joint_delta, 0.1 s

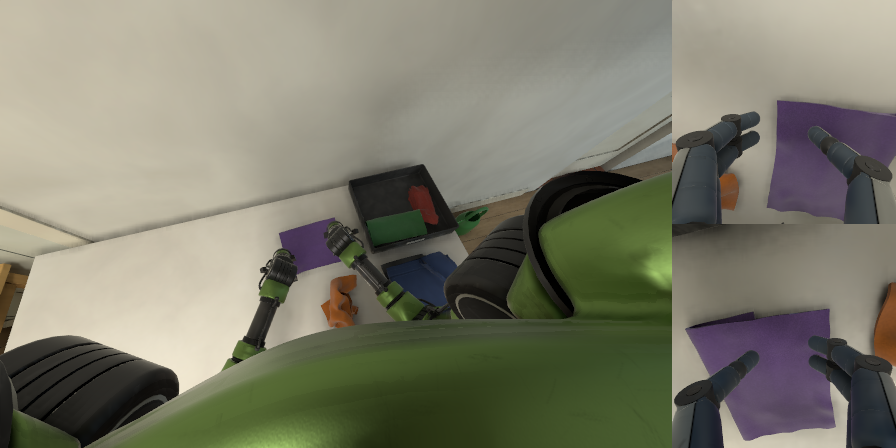R joints -25 -14 102 -25 -50 -142, 423 -104 70, 7 0 -100, -100 5 -6, 53, tips 0 -36 145, 12 34 146, -12 34 146. L joints -31 -21 108 -26 -55 -136, 360 102 70, 0 0 -100, 100 7 0, 52, tips 0 35 145, 12 -34 146, -12 -34 146. Torso joints 771. Base. Camera 91 -16 955, 42 -12 -90, -26 -97 0

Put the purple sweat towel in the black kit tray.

R512526477516497477499t500500500i500500500m500501500 L536554459519513452501t500500500i500499500m500499500 B500500500
